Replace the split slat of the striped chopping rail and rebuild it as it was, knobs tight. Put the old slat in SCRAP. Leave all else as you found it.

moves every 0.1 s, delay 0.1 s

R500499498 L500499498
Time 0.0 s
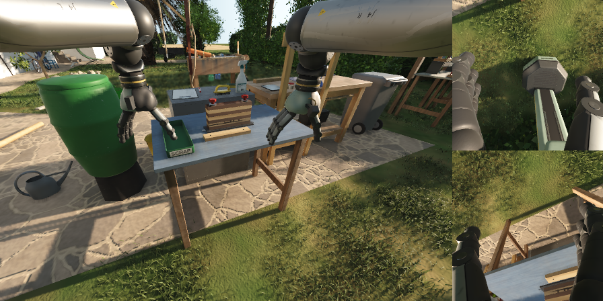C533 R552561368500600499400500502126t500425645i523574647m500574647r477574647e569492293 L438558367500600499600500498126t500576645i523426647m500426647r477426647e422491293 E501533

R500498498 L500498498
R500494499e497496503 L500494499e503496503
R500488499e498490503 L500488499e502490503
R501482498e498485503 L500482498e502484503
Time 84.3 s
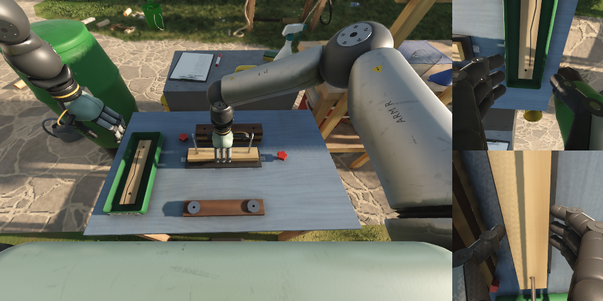C556 R495647351500600500502500400060t500460644i523538647m500538647r477538646e553535325 L405598336500600500400500498060t500540645i523462647m500462647r477463647e366516275 E500556

R501497498
R501492498
R501484500
R502473504
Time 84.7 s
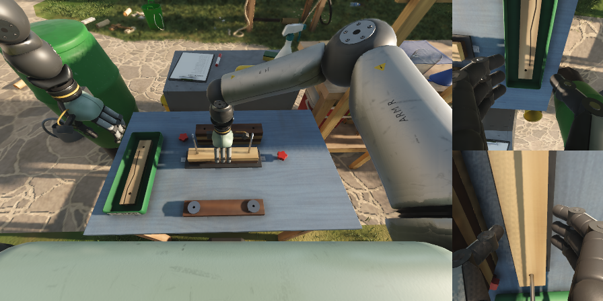C556 R495645350500600500502500400064t500458644i523540647m500540647r477540646e553534325 L405598336500600500400500498060t500540645i523462647m500462647r477463647e366516275 E500556

R504468511
R507471522
R510479533
R512488542 L501499499
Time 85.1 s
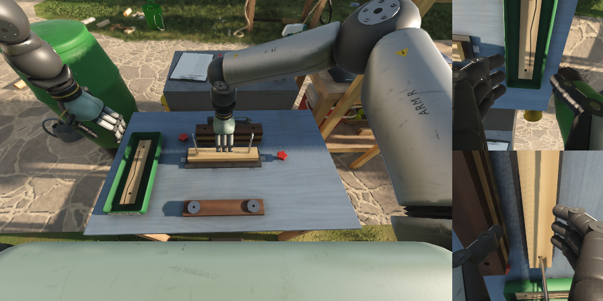C556 R497633358500600500501500400064t500458644i523540647m500540647r477540646e555527324 L405598336500600500400500498060t500540645i523462647m500462647r477463647e366516276 E500556

R512496543
R510499536
R508501525
R505504513
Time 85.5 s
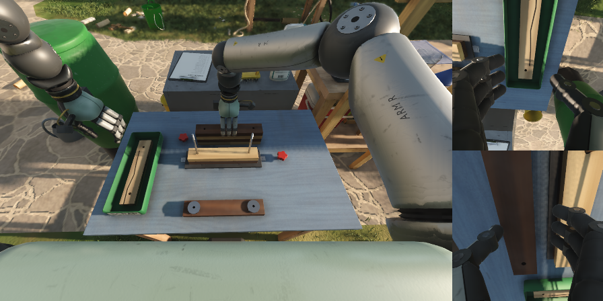C556 R501631374500600499501499400064t500458644i523540647m500540647r477540646e549529324 L405598336500600500400500498060t500540645i523462647m500462647r477463647e366516275 E500556

R503505504
R502503501
hold
hold
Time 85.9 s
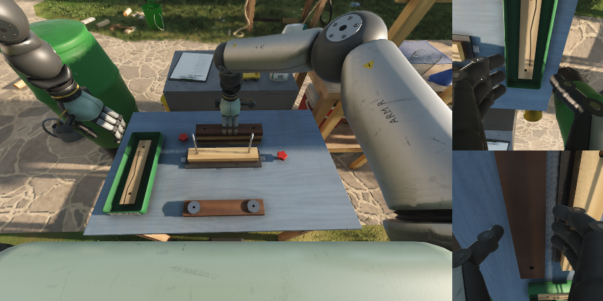C556 R502633378500600500502500400064t500458644i523540647m500540647r477540646e547531324 L405598336500600500400500498060t500540645i523462647m500462647r477463647e366516275 E500556

R501502498
R501506498t500502500i500498500m500498500r500498500
R501512499t500505500i500495500m500495500r500495500
R501516499t500509500i500491500m500491500r500491500
R501514499t500505500i500495500m500495500r500495500
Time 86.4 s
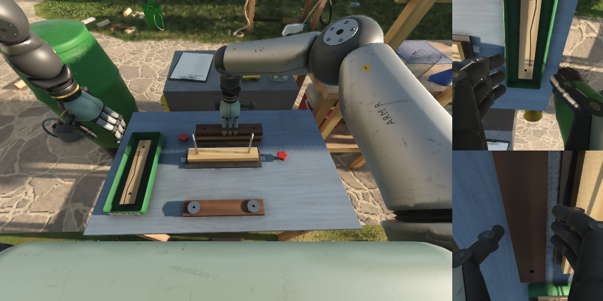C556 R502636378500600500502500400061t500460644i523538647m500538647r477538646e547533325 L405598336500600500400500498060t500540645i523462647m500462647r477463647e366516275 E500556

R501508499t500505500i500495500m500495500r500495500
Rt500505500i500497500m500497500r500497500e500509501
R501501499t500518496i500491498m500490498r500491498
Rt500530491i500484497m500484497r500484497
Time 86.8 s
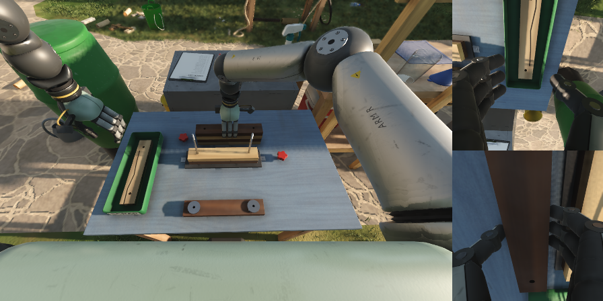C556 R502641378500600500502500400053t500463645i523534647m500534647r477534647e546536325 L405598336500600500400500498060t500540645i523462647m500462647r477463647e366516275 E500556

Rt500533489i500482496m500482496r500482496
Rt500533488i500481496m500481496r500481496
R501495498
R501488498
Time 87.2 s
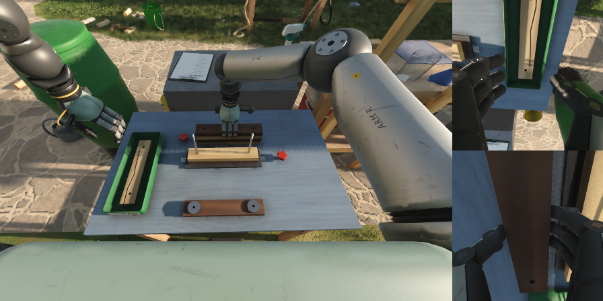C556 R502641378500600500502500400050t500466644i523533646m500533646r477533646e546537325 L405598336500600500400500498060t500540645i523462647m500462647r477463647e366516275 E500556

R501476499
R501465498
R501455496
R500450494
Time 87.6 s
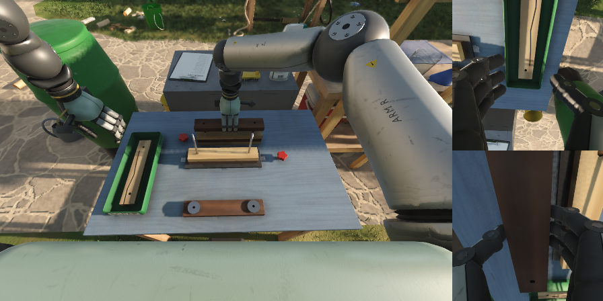C556 R502630378500600500501500400050t500466644i523533646m500533646r477533646e548531324 L405598336500600500400500498060t500540645i523462647m500462647r477463647e366516275 E500556

R498451486
R496456476
R493468464
R491479456
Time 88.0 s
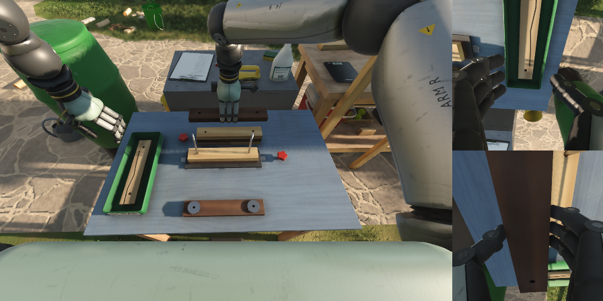C556 R500610371500600500501500400050t500466644i523533646m500533646r477533646e552517321 L405598336500600500400500498060t500540645i523462647m500462647r477463647e366516275 E500556

R492489457
R492496461
R494503472
R497506483
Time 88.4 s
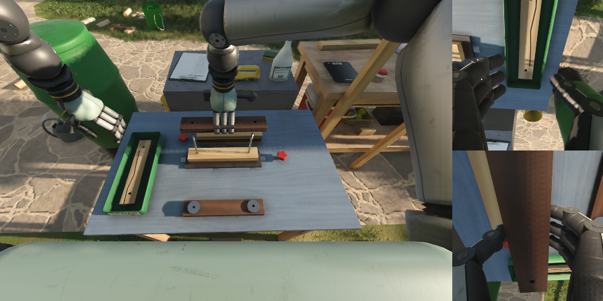C556 R496606355500600500501500400050t500466644i523533646m500533646r477533646e559513319 L405598336500600500400500498060t500540645i523462647m500462647r477463647e366516276 E500556

R499508491
R500508497
R501505499
R502501499
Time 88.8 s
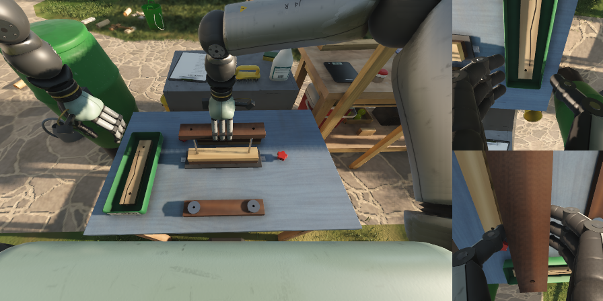C556 R495610351500600500501500400050t500466644i523533646m500533646r477533646e559514320 L405598336500600500400500498060t500540645i523462647m500462647r477463647e366516275 E500556

hold
hold
R500501499
R500504499
